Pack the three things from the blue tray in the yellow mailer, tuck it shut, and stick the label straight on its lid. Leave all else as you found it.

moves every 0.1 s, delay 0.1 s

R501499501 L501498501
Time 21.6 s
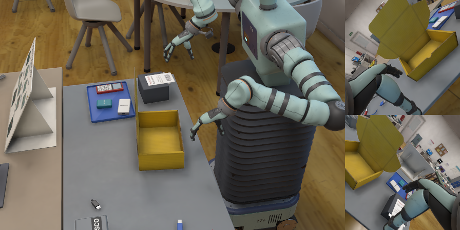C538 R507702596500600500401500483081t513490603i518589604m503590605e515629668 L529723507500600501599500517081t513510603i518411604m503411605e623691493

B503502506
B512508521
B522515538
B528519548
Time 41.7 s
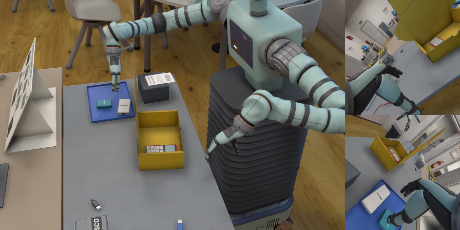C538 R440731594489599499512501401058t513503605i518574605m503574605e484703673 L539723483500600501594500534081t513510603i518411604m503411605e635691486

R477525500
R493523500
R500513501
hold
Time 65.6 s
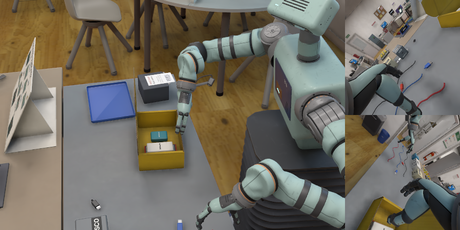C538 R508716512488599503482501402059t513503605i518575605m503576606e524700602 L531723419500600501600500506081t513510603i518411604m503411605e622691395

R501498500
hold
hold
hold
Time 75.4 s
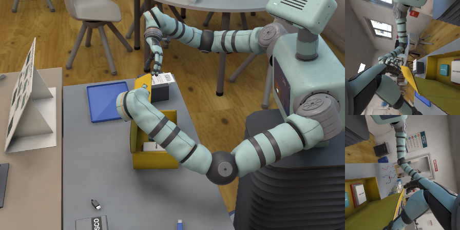C538 R478691558466581453540467415081t512484601i518594602m503595603e536701629 L471692506463579548456530416081t513516600i517406602m504405603e534697443

R464512501493488508500 L495508495507503503500
R480521499496493505500 L498515497
R496525498 L502522499
R503524499 L505523501
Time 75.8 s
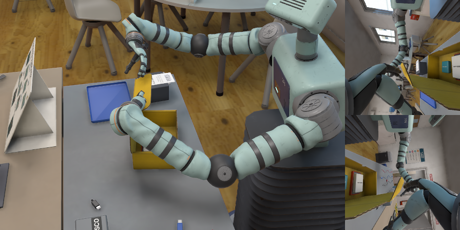C538 R466697559468573440556464426081t512484601i518594602m503595603e529699618 L468697504462574556451535420081t513516600i517406602m504405603e535701445

R505520500 L505519501
R504512500 L503511500i501501500
hold
Li501502501
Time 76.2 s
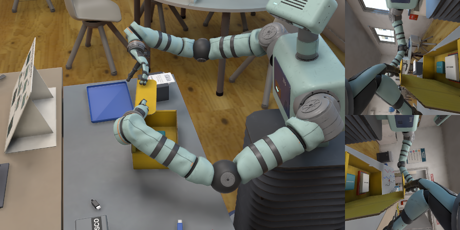C538 R467704559467573440556464425081t512484601i517595601m503595603e531705618 L470704504462574556451535420081t513516600i517404601m504405603e537706445

Li501503501
hold
Li501504501
R501500500500501499500 L501500499500500499500
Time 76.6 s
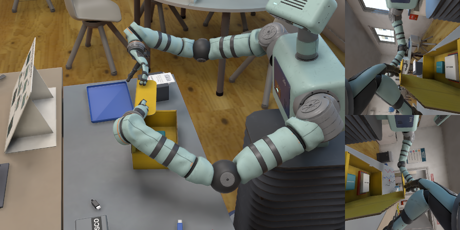C538 R467705559467573440556464425081t512484601i517595601m503595603e531705618 L469704504462574556451535420081t513516600i518405601m504405603e537706445

R504505500498506493500i501498501 L503505499502498493500i501503502
R507510500497512487500 L505510500504494487500i501503502
R509509499497516486500 L507509501504488487500
R510505498498519488500 L508506503503483489500e514522493
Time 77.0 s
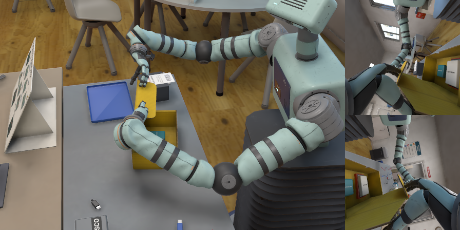C538 R469708559470576442541455421081t512484601i518595601m503595603e534708620 L471707504468576557462544419081t513516600i518406601m504405603e538708444

R511503495497520489500i501497501 L509504505503480489500i500503501e516524494
R511504492496521489500t502500500 L509504508504479489500e517522494
R509505490495519489500 L507505512505480490500t501499501i499503501m499501500
R508506487494516491500t503501500 L506506514506483491500t502499501m499502500
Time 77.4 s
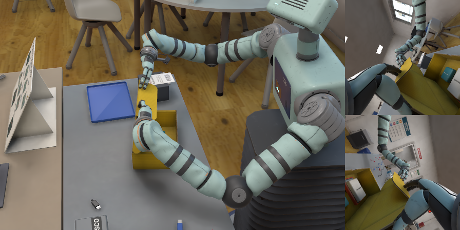C538 R473709557467578448508447416081t511483600i519594601m503596602e542716626 L475709506465579551494553415081t512516600i519406602m504404602e545717440

R507505486495512493500t503502500i499498501m500498501 L505505515506488493500
R505503486495508495500 L504504514505493495500
R503502487494504496500i499499501m500496502 L503503513505496496500t503498501i499502501m500503502
R502502488494501497500t502502501m500497500 L502502512506498497500t504498501m500504502
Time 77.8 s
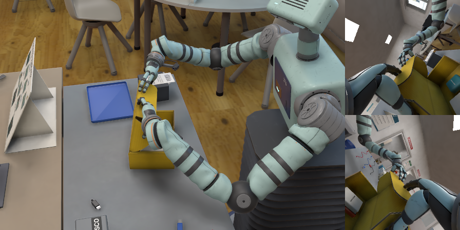C538 R476710551466577446490440421081t511484600i518593602m503597602e547721627 L477710512465577553512560421081t511517600i518407602m503403601e549723441

R501502489494500498500t501506502i500497501m500497500 L501502511507500498500t504497501
R500501491494499499500i500496501 L500502509507501499500t504497501i500501500
R500501494496499499500t501504502i500497501 L500502505
R501501497498500499500t501502501m500498501 Lt503497501m501503501
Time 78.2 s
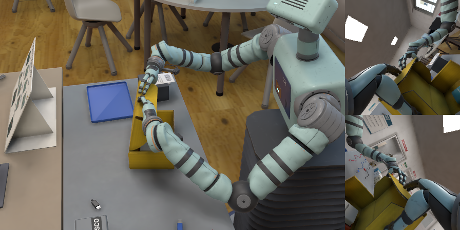C538 R476711548468572439489433427081t511488601i518592602m503595602e548725624 L477711516466572560513567427081t513516600i517407602m503405602e551727444

R501500499 L501500502
Ri501499500 Li501500500
Rt501500500i501500500m500499501 Lm501504501
Rt501499500
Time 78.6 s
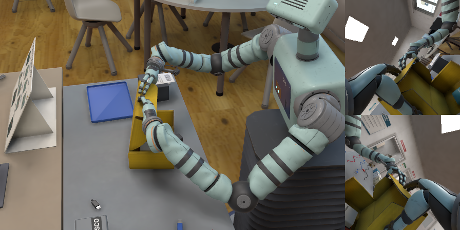C538 R476711547468572438489432427081t511488601i518592602m503594602e548725624 L477711516466572561513567427081t514515601i518407601m503405602e551727445

Rt500498499
Rm500499500
Rt501499500i499500500 Lt501499501
Ri500499500m501500500
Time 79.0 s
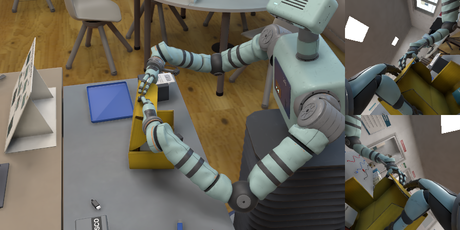C538 R476711547468572438489432427081t511485600i518593602m503595602e548725624 L477711516466572561513567427081t514515601i518406601m503405602e551727445

Rt501502501m500500501 Lt500499501
Rt501502500i500499500
Rt501501500m500499500 Li500500501
R503499499499495503500 L502500501501506503500
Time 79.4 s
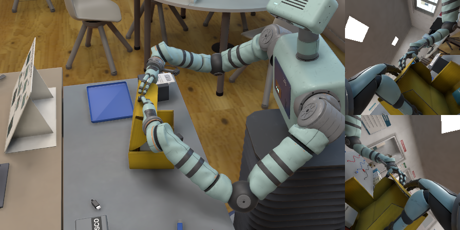C538 R476711547468572438489432427081t511485600i518593601m503596603e548725624 L477711516466572561513567427081t513516601i518406601m503405602e551727445

R506498500498488508500t500502501i500498501m500498500 L506499500503514508500t500498500
R509500501498487510500t500506502i500496502m500497501 L509500499502515509500
R513504501499489508500 L512504500500512508500i500501499
R516508499501491507500t499505502 L516508501499510507500
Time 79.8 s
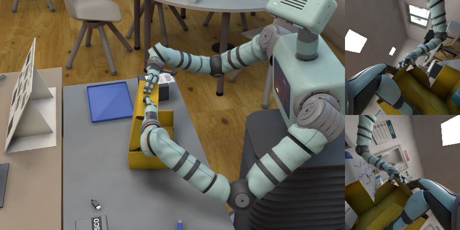C538 R479711548471567432507430429081t512486601i518593602m503593603e548726622 L480711516470567568494569428081t514516600i518405602m504407603e550727446

R517510499502491508500t499503501i501497501 L518511501498510508500t499498500i500501499
R518513500504490508500t500502500i501499500 L518513500496510508500t499498501m500501501
R518515500505489508500t501501500i501500500m500501500 L517514500495510508500i500499501m500500501
R516515500507489507500t501499500 L516515501493511507500
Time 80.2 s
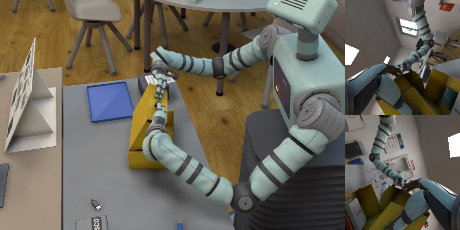C538 R487717548472567431525435428081t511487601i518591602m503593603e551729622 L487716516472567569476564428081t513515600i518407601m503406603e553729445

R515515500509490506500i500501500 L515515500491510506500t500498500
R513514501509491506500 L513514499490509506500i500501500
R512514502510492505500t501500500 L512514498490508505500t500499500m501502500
R509510501508495503500i499500500 L509510498492506503500i500500499
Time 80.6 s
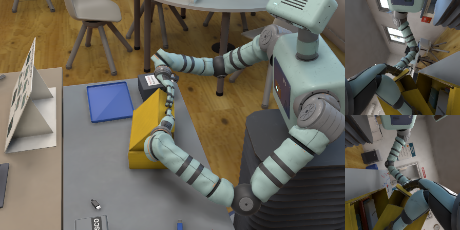C538 R493724548475572436541448425081t511485601i518592602m503595603e552728624 L493723516475573564459552425081t513515600i518407602m503404603e553729443

hold
R501499500501499500500 Lm500503500
Li500497498
Lt500500501i500497498
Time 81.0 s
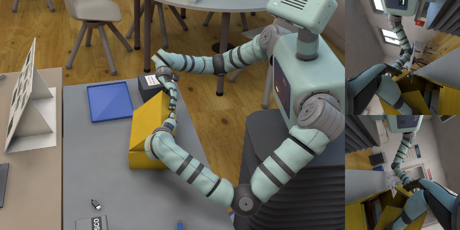C538 R494726549476575439545452424081t512484601i518592602m503595603e551727625 L494726515476576561456547424081t513515600i518409603m504405602e553728442

Li500497498
R501493502501501500500m500499500 L502499500499498501500t500502499i500494496m499500499
R500485506502502499500t500499500m500501500 L503498499498496501500i500494497m499499499
R497477505507507497500t500499499i500501499m500502499 L504497499497495501500m500499499
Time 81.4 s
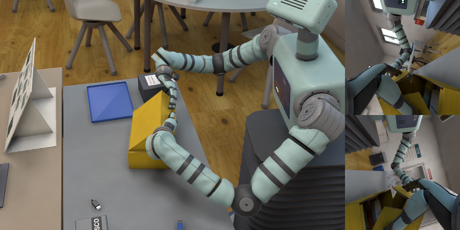C538 R494724550476576440544453423081t513484601i518592602m503594603e551726626 L494726515474576559457546422081t512518600i517407603m503405601e553728442

R493473501515514494500t500498499i500502499m500503499 L505497499497494501500
R490472498519518492500t500497498i500505497m500503498 L505497498497494502500i500497497
R489472497520519491500 L504497498497495502500i501496497m500500501
R488476494520520490500 L504497498497495501500i501495496
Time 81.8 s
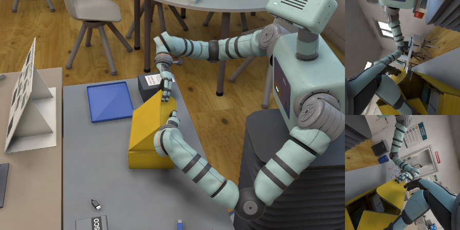C538 R490714551474590465522470407081t513482599i518596600m503597601e544714631 L496725514467578553463541417081t513518599i517406602m503403601e556729440

R486481492520520491500e471456487 L504498498497494501500i501495495
R483490488521519491500 L504498499497494502500i500497497
R481500482521520491500 L505497499496494502500i500501499
R478510477520520491500 L505497499496494501500m501502501
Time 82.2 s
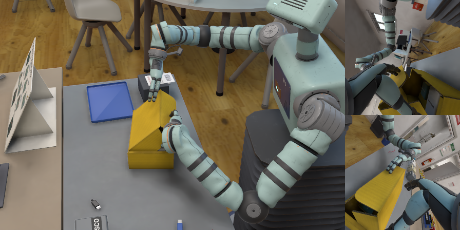C538 R483708548483598502490500401081t513481598i518597599m503598601e532693626 L497724513461580546470536412081t513518599i518402599m503402601e557730438

R475520473520519491500 L504497499497495501500i500501501
R473525471521519491500 L504497499497495501500m501503501
R472527470521520491500 L504497499496494501500
R476525473519518492500 L505497499497495502500m500503500
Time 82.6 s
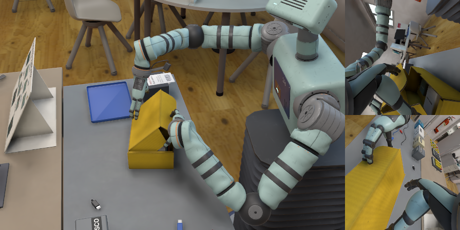C538 R471717538503593536464534413081t512481598i518597599m503598601e521682604 L498723513456581538477531408081t513518599i518403600m504402601e559730436

R482522478515514494500 L505498499497496502500
R486522482512511495500 L504497500497496501500
R495523489508507497500 L504497501497495501500
R504524495504504500500 L504497501497495501500
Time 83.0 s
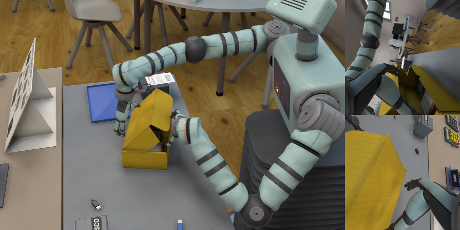C538 R463727529521582553452556433081t512481598i518597599m503598601e520678571 L500723512452582531483527405081t512518599i518403600m503404601e559729434

R510519499500502501500 L501499502498497501500
R514511502498501501500 L498501502
R511504502 L496504501m500500501
Rt502500501 L495506501
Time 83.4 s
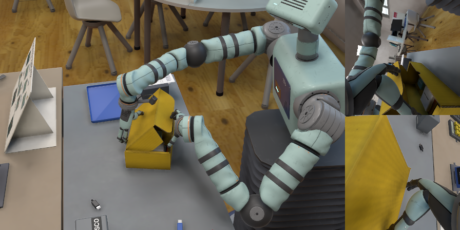C538 R467734529522582553449556435081t511480598i517598599m503598601e520683571 L499723512450582528486524404081t512518599i518403600m504404601e559729434

L495507500e500505507
Rt503501501i502500501 L494507500e500505507
Rt504502500i502500500 L493506501499499500500m499502500e499502506
R503500501 L493506501m498503501
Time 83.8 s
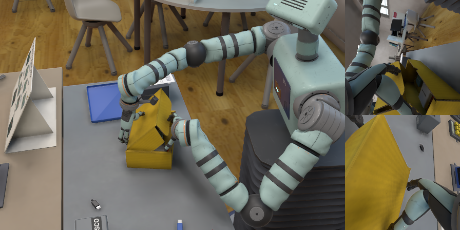C538 R467734528522582553449556435081t511480599i517598599m503598601e520683572 L497727512450582528486525404081t512518599i518403600m505402601e560731436

R503501501498501500500 L494507501m498503501
R504501501497503501500i502499501 L495508500m498503501
R505502501495505502500t504501501 L498510500
R505504501493507503500t505501501i502498501 L502513501m498504501
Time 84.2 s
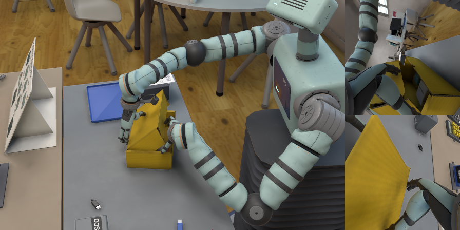C538 R468734528523583550446554435081t512481598i518599599m503598601e520684574 L494730512450582528486524404081t513518599i518403600m504402601e560732437

R505505501492508502500 L505512501
R506505502492507502500i501498501 L506510501
R505505502492506502500 L507509500
R504505502492505501500t504503501 L508508501m497503501
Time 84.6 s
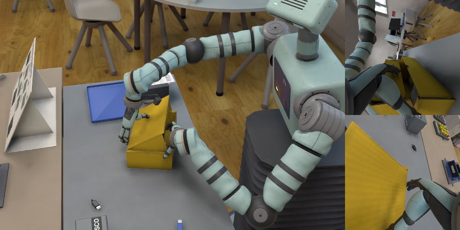C538 R469736528524589538438545436081t513480598i519598599m503598601e519686582 L496736512450582527486524404081t513518599i518403600m504404601e564735438

R504505502491505501500i500499500 L507505501m497502501
R504506502490505501500 L505500501m497501500
R503506502489504501500t504503501 L506497501m497499500
R503507502488504501500 L509495501
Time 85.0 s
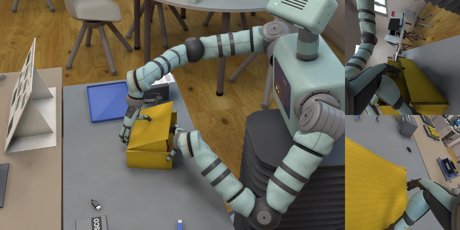C538 R470738529526593525433536436081t514480598i518597599m503598601e520689589 L499738512450582527487524404081t512518599i518403600m504407602e567737437

R503508502487504500500 L513491501m497498499e504502498
R503509503487503500500t503503502 L515488500m496497499e503501497
R503508503488502501500i500499501 L513486500
R502505502489501501500i500500501 L511486501m500498499
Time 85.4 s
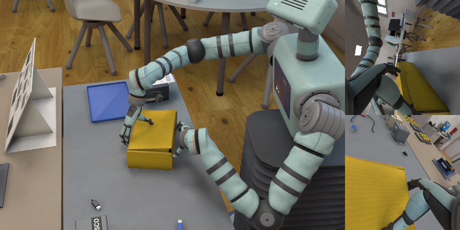C538 R471741529527596508430525434081t517481598i518597599m503598601e521694597 L504735512450582527487524404081t512518599i518403600m501404602e569737436

R501503502491501500500t498503501i499500500 L508486501m502500500
R501503501493501500500t497503501 L505487501
R501502501496500501500t496503501 L502491500m502500500
Rt495504501 Lm501500500
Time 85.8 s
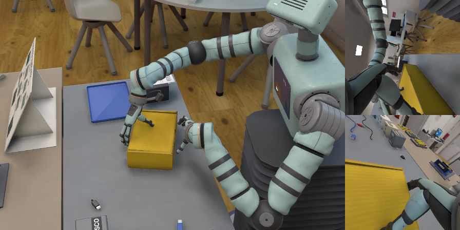C538 R471742529527596497429518432081t517480598i518597600m503598601e523699602 L507730512450582527487524404081t513518599i518403600m503403601e567735434

R501498501i500501500
R501491501t494504501 L501499501
R501480501
R501471501t498499500
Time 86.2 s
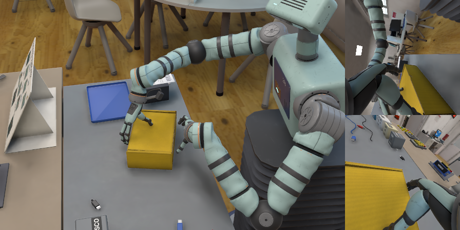C538 R471739529527596496429518432081t513484599i517598599m503598601e523698602 L507729512450582527487524404081t513518599i518403600m503403601e567735434

R502474500t500498500
R502482500t501497500
R501489500
hold
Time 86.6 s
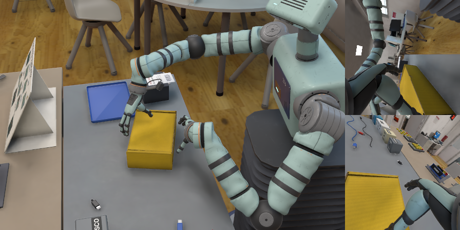C538 R471730529527596496429517432081t512481599i517598600m503598601e522693603 L507729512450582527487524404081t513518599i518403600m503403601e567735433

hold
hold
R505498510499502503500t500504501i500495502m500497501 L492496500499500499500t500498501i500502501m500502501
R510497522498503506500t500509504i500490505m500492504 L482492500497499498500t500493504i500508504m500508504
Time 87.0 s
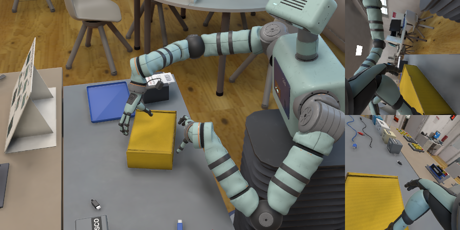C538 R471730529526596496428516432081t513481599i517598600m503598601e522693603 L506729512450583527487524404081t513518599i518403600m503403601e567735433

R515496535497505510500t500512505i500487505m500488504 L471488501495499496500t500489505i500511505m500512504e470480508
R520495544495507513500i500489504m500489503 L461486500493499495500t500489504i500511504m500512503e463474511
R522495548495507514500t500509502i500491501m500490501 L457484500493499495500t500488502i500509502m500510501e461469513
R522496549495507514500t500508501i500491501m500489501 L456484499493498495500i500509501m500512500e463467516
